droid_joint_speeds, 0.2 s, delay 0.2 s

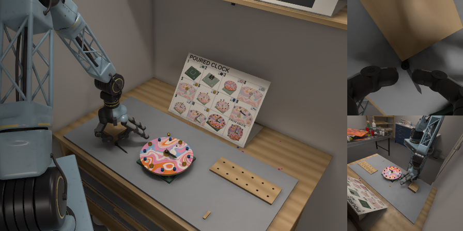R joints -77 41 -21 117 31 28 39, 350 500 903, 0 0 -100, 99 -11 0, 18, tips 0 -22 158, 30 125 157, 0 20 161, -30 125 156. Torso joints 582. Camera 164 -516 1778, 32 74 -59, 92 -39 2

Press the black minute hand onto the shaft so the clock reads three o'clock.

[0.05, 0.08, 0.07, -0.01, 0.05, -0.09, -0.02, 0.88, 0.000, 0.000, 0.000, 0.000, 0.000, 0.000, 0.000, 0.000, 0.000, 0.000, 0.000, 0.000, 0.001]
